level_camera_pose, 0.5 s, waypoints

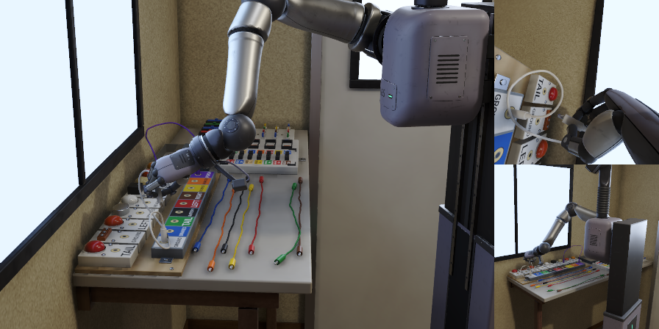R -176 425 1246, -50 75 43, -76 -15 -64, 2, tips 14 28 90, 15 46 91, 6 38 53, -8 36 47. Base. Camera 543, 0 28 96, 100 0 0
R456606562450575543424485436002t500500500i500500500m500500500r500500500 B500500500

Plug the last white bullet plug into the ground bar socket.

R438618568432548556435496424000t501510496i502491495r500499501
